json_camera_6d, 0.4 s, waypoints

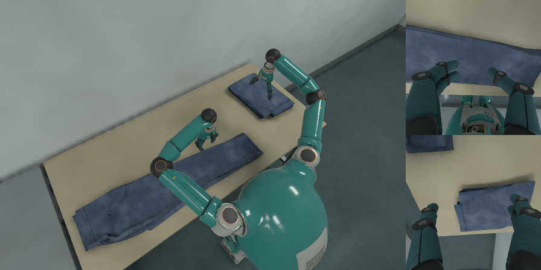R 334 -259 1334, -4 55 83, -56 -70 44, 126, tips 0 -76 146, 12 74 147, -12 74 146. L 20 47 1214, -2 55 83, 82 -46 33, 53, tips 0 35 145, 12 -34 146, -12 -34 147. Base. Camera 1195, 3 -56 -83
{"right": {"position": [0.334, -0.259, 1.334], "rotation": [-0.826, 0.448, -0.341, -0.562, -0.704, 0.435], "gripper": 0.126, "thumb": [0.000, -0.076, 0.146], "index": [0.012, 0.074, 0.147], "middle": [-0.012, 0.074, 0.146]}, "left": {"position": [0.020, 0.047, 1.214], "rotation": [-0.568, -0.693, 0.444, 0.823, -0.462, 0.331], "gripper": 0.053, "thumb": [0.000, 0.035, 0.145], "index": [0.012, -0.034, 0.146], "middle": [-0.012, -0.034, 0.147]}, "base": [0.000, 0.000, 0.000]}

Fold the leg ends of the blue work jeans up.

{"right": {"position": [0.334, -0.259, 1.333], "rotation": [-0.826, 0.449, -0.341, -0.562, -0.704, 0.435], "gripper": 0.126, "thumb": [0.000, -0.075, 0.145], "index": [0.012, 0.074, 0.147], "middle": [-0.012, 0.074, 0.146]}, "left": {"position": [0.020, 0.048, 1.213], "rotation": [-0.568, -0.694, 0.443, 0.823, -0.462, 0.330], "gripper": 0.053, "thumb": [0.000, 0.036, 0.145], "index": [0.012, -0.035, 0.146], "middle": [-0.012, -0.034, 0.146]}, "base": [0.017, -0.039, -0.002]}
